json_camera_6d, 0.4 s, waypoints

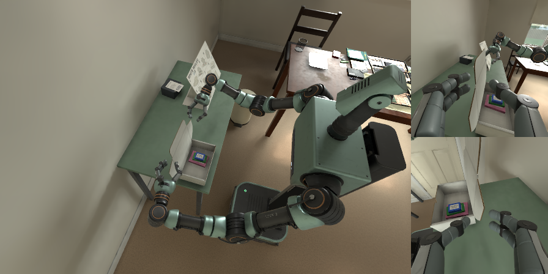R -64 -114 1154, -41 91 12, -88 -42 22, 32, tips 0 -25 145, 12 24 146, -12 25 146. L -161 126 904, 9 -73 67, 100 6 -7, 33, tips 0 26 146, 12 -24 147, -12 -24 146. Base. Camera 1906, 5 -53 -84
{"right": {"position": [-0.064, -0.114, 1.154], "rotation": [-0.246, 0.018, -0.969, -0.880, -0.424, 0.215], "gripper": 0.032, "thumb": [0.000, -0.025, 0.145], "index": [0.012, 0.024, 0.146], "middle": [-0.012, 0.025, 0.146]}, "left": {"position": [-0.161, 0.126, 0.904], "rotation": [-0.013, -0.678, -0.735, 0.996, 0.057, -0.070], "gripper": 0.033, "thumb": [0.000, 0.026, 0.146], "index": [0.012, -0.024, 0.147], "middle": [-0.012, -0.024, 0.146]}, "base": [0.000, 0.000, 0.000]}

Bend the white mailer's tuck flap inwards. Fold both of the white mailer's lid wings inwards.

{"right": {"position": [-0.063, -0.114, 1.153], "rotation": [-0.244, 0.017, -0.970, -0.878, -0.429, 0.214], "gripper": 0.032, "thumb": [0.000, -0.025, 0.145], "index": [0.012, 0.024, 0.146], "middle": [-0.012, 0.025, 0.146]}, "left": {"position": [-0.164, 0.116, 0.904], "rotation": [-0.082, -0.651, -0.755, 0.995, -0.014, -0.096], "gripper": 0.033, "thumb": [0.000, 0.026, 0.146], "index": [0.012, -0.024, 0.147], "middle": [-0.012, -0.025, 0.147]}, "base": [0.000, 0.000, 0.000]}
